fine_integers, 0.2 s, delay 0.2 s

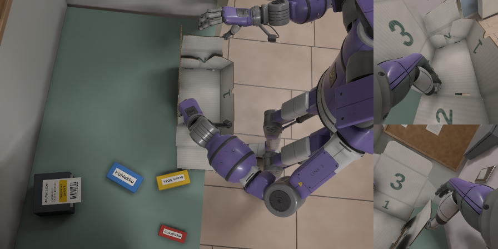R 390 -186 159, 64 17 -75, 76 1 65, 83, tips 14 -3 124, 21 95 126, 4 96 126, -12 97 122. L 429 58 17, -2 -13 -99, -49 87 -10, 0, tips 15 -33 123, 20 -46 124, 4 -47 124, -12 -47 122. Base. Camera 482 586 1354, -3 -35 -94, -100 -8 6
39040,-18580,15906,17886,19267,8411,8326,1428,-259,12401,2095,9526,12586,411,9608,12572,-1238,9660,12185,42872,5816,1742,7765,-29816,1824,0,1450,-3334,12264,1981,-4613,12389,357,-4650,12436,-1217,-4745,12200,0,0,0

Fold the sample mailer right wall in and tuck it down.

39884,-11007,14398,21066,20349,5789,8161,1524,-80,12491,2092,9538,12584,415,9620,12573,-1237,9668,12185,42444,6168,351,7792,-29647,1675,0,1653,-4593,11902,1956,-3834,12028,431,-4162,12275,-1205,-4556,12062,13,-6,1
